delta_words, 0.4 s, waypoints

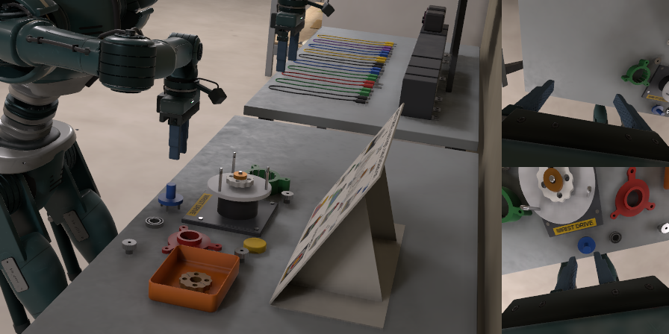R -101 590 1562, 0 100 0, -26 0 -97, 32. L 124 478 1923, 0 100 0, -27 0 -96, 110. Base. Camera 1540, 3 37 93, 100 -8 0

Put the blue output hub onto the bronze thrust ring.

R left 10 down 60 away 2 tipaway 0 L down 1 B500500500
